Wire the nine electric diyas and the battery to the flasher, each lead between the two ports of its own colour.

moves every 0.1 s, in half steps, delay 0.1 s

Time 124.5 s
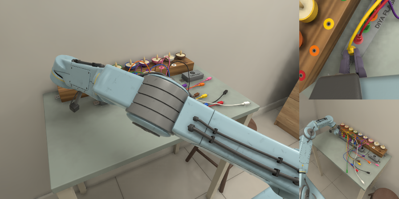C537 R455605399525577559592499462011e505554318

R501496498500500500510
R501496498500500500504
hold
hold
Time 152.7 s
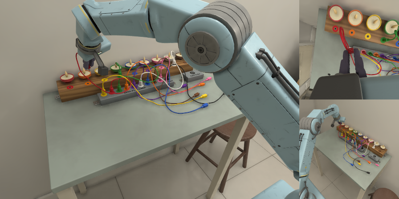C537 R442577397466586539564491576011e525527329

R424550513506514524500
R453542512505510515500
R471540508
R487528506
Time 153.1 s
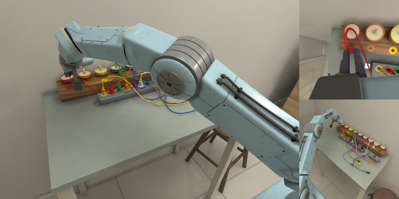C537 R424588400456577546573501568011e514544331

R495520507
R499512504
hold
hold
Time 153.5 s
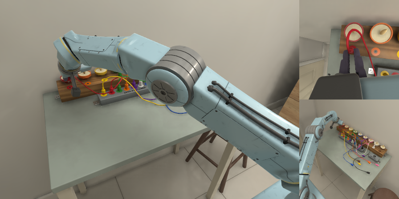C537 R423591400456577547574501568011e513546332

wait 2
R500502500
R497512501498500495500
R497524503495500492500
R496528505
